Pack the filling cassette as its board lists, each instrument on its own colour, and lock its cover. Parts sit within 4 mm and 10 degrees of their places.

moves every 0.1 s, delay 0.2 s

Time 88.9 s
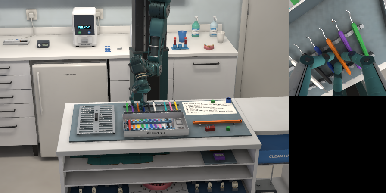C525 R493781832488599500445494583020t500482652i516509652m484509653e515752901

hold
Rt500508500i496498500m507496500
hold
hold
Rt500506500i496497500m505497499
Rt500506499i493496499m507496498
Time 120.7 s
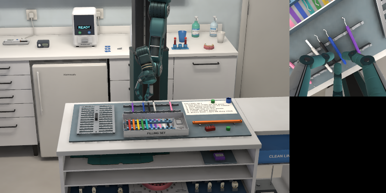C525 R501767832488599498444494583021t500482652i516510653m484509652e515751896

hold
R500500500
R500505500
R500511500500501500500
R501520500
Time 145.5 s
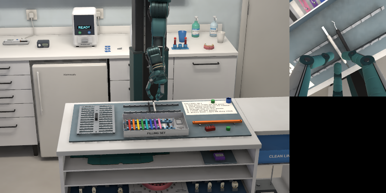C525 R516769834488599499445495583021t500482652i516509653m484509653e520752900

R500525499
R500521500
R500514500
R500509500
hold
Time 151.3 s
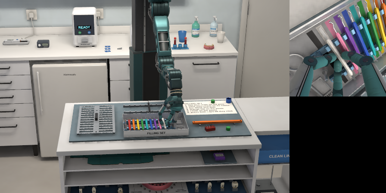C525 R527781781466594497447483583013t500487652i516509654m490506652e530732862

R504485500t500498500i498499499
R502483501i498499500
R500483503
R494483514500501498500
R488484527501501496500
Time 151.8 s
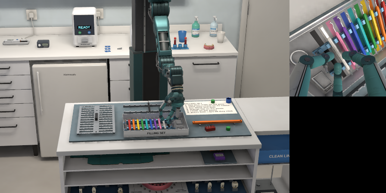C525 R529775781466594497447484583021t500482652i517510652m484509652e530732862

R482490541501500495500
R479494548501500494500
R477498553502500494500
R477499553502500494500
R477500552502500494500
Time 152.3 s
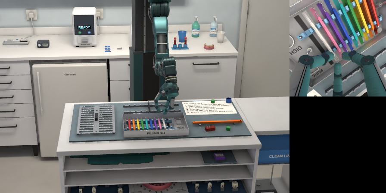C525 R523768796472596497446487583021t500481652i517510652m484510652e526740872

R478500552502501493500
R478500551502501494500
R480500547501500494500
R485500535501500496500
R490500523501500497500
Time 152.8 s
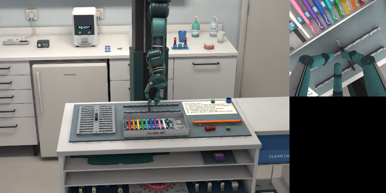C525 R512768823484599498445492583021t500481652i517510652m484510652e519749891

R495501510
R498501503
hold
hold
R501505500
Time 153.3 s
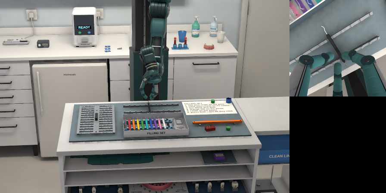C525 R508768834488599499445495583021t500481652i517510652m484510652e518752899

R501511500
R502520500501501501500
R502525500
R501525500
R500520500
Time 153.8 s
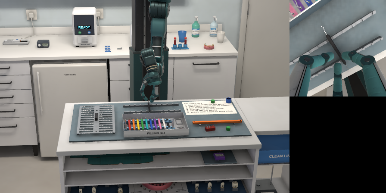C525 R508772834488599500445494583021t500481652i517510652m484510652e518752901

R500514500
R500509500
hold
hold
hold
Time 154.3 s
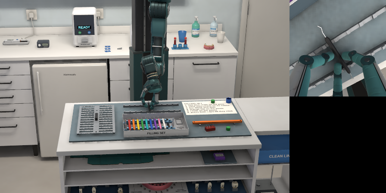C525 R508781834487599500446493584021t500481652i517510652m484510652e520753906

Rt500505500i494496500m504498500
hold
Rm504498500
Ri495497499m503498500
Rt500503500i492495498m505497499
Rt500504500i490494496m506497498
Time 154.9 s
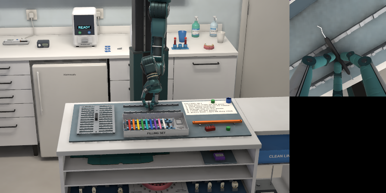C525 R508782834487599500446493584014t500485653i513508654m486508653e520753906

Ri488493495m507496497
Rt500505499i486492493
Rt500504498i485491491m508496496
hold
hold
R500494500
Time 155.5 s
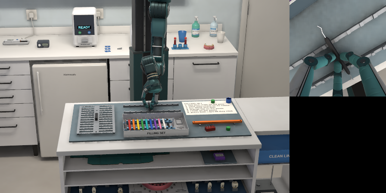C525 R508781834487599500446493584012t500486653i512507654m488507653e520753906

R501486499
R502476495
R506472489500500501500
R513476475500500503500
R519485462499500505500
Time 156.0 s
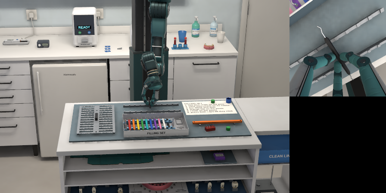C525 R509775833487599500446493584012t500486653i512507654m488507653e519753903

R524493453499500507500
R526497450499500507500
R526499450499499507500
R525500450499499507500
R525501450499499506500
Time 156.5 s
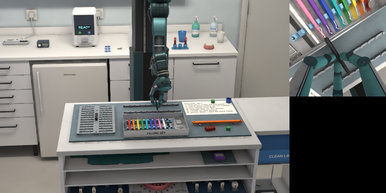C525 R519769812477597499447488584012t500486653i512507654m488507653e522747885

R525501451498500506500
R523505455498500506500
R519510462498499505500
R512513475
R505514488499500501500
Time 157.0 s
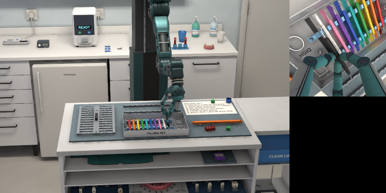C525 R531770787466594499448482583012t500486653i512507654m488507653e531735866

R500510497
hold
hold
hold
R499504500499499500500
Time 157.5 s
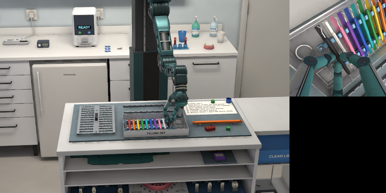C525 R533775782464593498448482583012t500486653i512507654m488507653e533731862

R499508500
R499511500
R499511500
R500509500
R500506500
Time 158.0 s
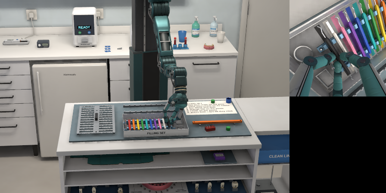C525 R532778782464593497447483583012t500486653i512507654m488507653e533732863

hold
hold
hold
Rt500500499i499499500m500500499
Rt500499500i499500500m501500500
Ri501500500m499500500
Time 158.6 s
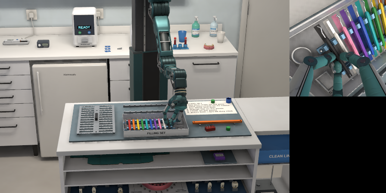C525 R532780782464593497447483583012t500486653i512507654m488507653e532733863

Rt500498500i500500499m499501500
Rt500498500i501501499m498501500
Rt500497500i502501499m497502500
R501498500t500496500i504502499m496502500
R502494501t500498500i502501499
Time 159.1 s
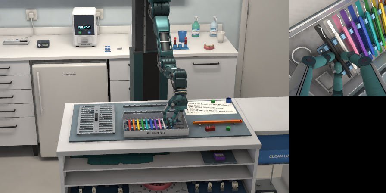C525 R532780782464593497447483583017t500483653i515508654m486508653e532733863

R503489501m499500499
R503485500t500501499
R502482500
R502481500i499500500
R504483500
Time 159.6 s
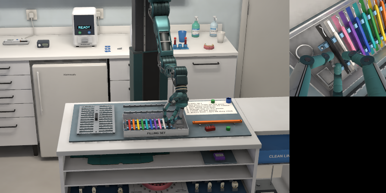C525 R533775782465593497447483583022t500481653i517510653m483510652e533732863

R508486499501499499500
R521487498502496496500
R534487498503494494500
R544487497503492492500
R549488497504492491500
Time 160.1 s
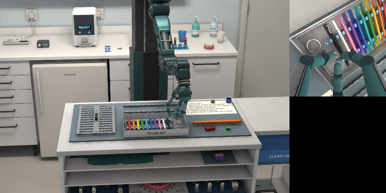C525 R540768782468595497444484581021t500482652i516509653m483510652e535730860

R551488496503491491500
R551488496503491490500
R550488497502491490500
R550487497502491490500
R548488497502492491500
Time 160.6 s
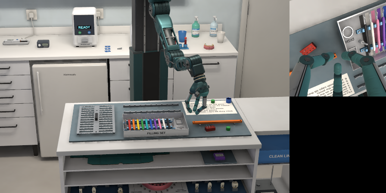C525 R565762780483599499430489571021t500482652i516509653m483510652e543721854

R543489497502493492500
R533492498501494493500
R521495498500496495500
R510498499
hold
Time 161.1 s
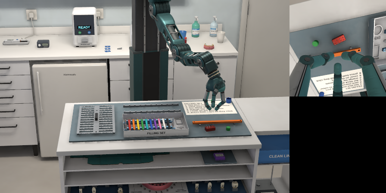C525 R587756778497600500421497561021t500482652i516509653m483510652e550710849

hold
hold
R499505500e499506500
R499514500e500515500
R500522500e500522500
R500524500e500524500
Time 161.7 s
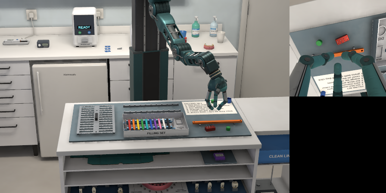C525 R588757778498600500420499560021t500482652i516509653m483510652e551709849

R500521500e500522500
R500515500e500517500
Re500508500
hold
hold
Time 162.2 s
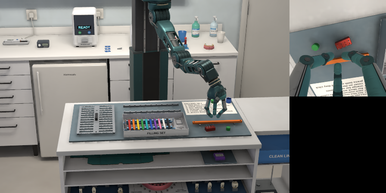C525 R588767778498600500420499560021t500482652i516509653m483510652e551720849

hold
hold
Rt500499500i510506499m504497500
Ri512507501
Ri518510503
Ri520511503m502499500
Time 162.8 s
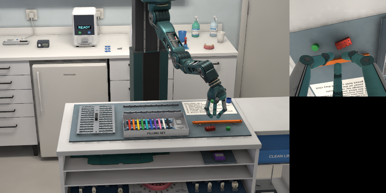C525 R588767778498600500420499560022t500481652i517510653m484509652e551721849

Ri518511501
Ri516509499
Ri516509498
Ri514508497
Ri510506498
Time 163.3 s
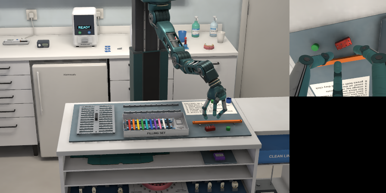C525 R588768778498600500420499560040t500481652i544525655m488507652e551721849

hold
hold
R501507501
R501515501
R501523502500501500500
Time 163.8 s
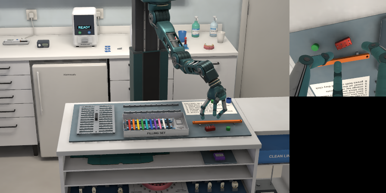C525 R588768778498600500420499560050t500481652i558533653m488507652e551721849

R501526501
R501526501499501500500
R500522500
R499515500
R497509499
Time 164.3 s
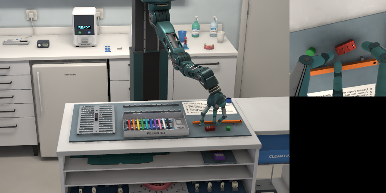C525 R589778778498600500421499561050t500481652i558533653m488507652e551723851

hold
hold
hold
hold
Rt500503500i490494501
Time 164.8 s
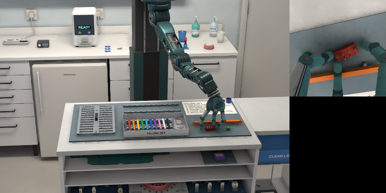C525 R588783778498600499421499561050t500481652i558533653m488507652e550724851

hold
Rt500503500i490494501
Ri493496499
Ri495497499
Ri494497499
Rt500502500i492496499
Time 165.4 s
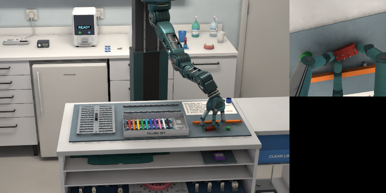C525 R588783778498600499421499561040t500483652i547527653m488507652e550724851

Rt500503500i491495499
Rt500504500i490494499
Rt500505499
Rt500505497
hold
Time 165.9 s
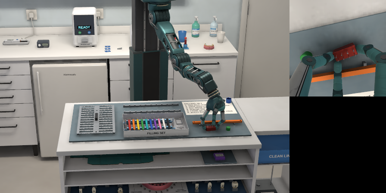C525 R588783778498600499421499561039t500483654i546526652m488507652e550724851

hold
R500496500e500494499
R500490500e500488499
R500482500e500481499
R500476500e500478500
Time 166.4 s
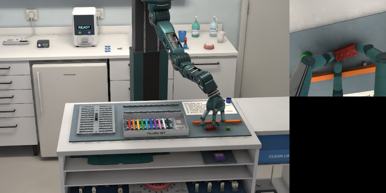C525 R588782778498600499421499561039t500484652i546526652m488507652e550723851

R500470500e500477500
R500473500e500477500
R500476500e500477500
R500479500e500477500
R500477500e500478500
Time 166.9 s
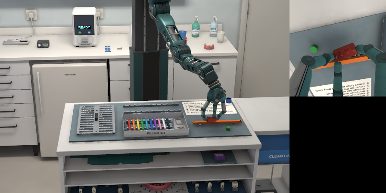C525 R588769778498600499421499561039t500484652i546526652m488507652e550713851

R500478500e500478500
R500478500e500478500
R500479501e500478500
R500478500e500477500
R500481500e500477500
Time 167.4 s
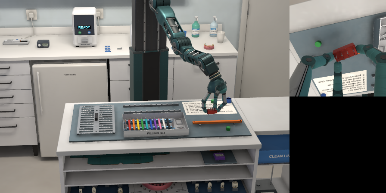C525 R588758778498600499421499561039t500484652i546526652m488507652e550701851

R500487500e500481500
hold
hold
hold
hold
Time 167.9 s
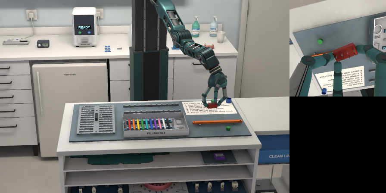C525 R588751778498600499421499561039t500484652i546526652m488507652e550691851

hold
R497500501500497500500
R493501503500494500500
R486505506500489500500
R481507508500484499500
R477509510501481500500
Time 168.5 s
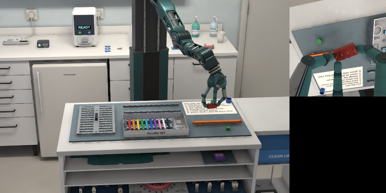C525 R587752779498600499419499558039t500484652i546526652m488507652e549693851

R476508510501480500500
R476509510501480500500
R476509510501480500500
R477509510500480500500
R477509510500480500500
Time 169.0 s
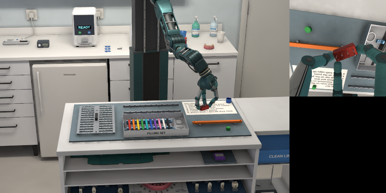C525 R576756784499600499404499530039t500484652i546526652m488507652e542699853

R477510511501480500500
R476508510501480500500
R476509510500480500500
R476509510500480500500
R477509510501480500500
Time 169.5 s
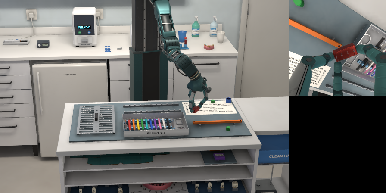C525 R564761789499600499400499494039t500484652i546526652m488507652e535702853

R477509510501480500500
R476509510500480501500
R476509511500480501500
R477509510500481500500
R479509509500482500500
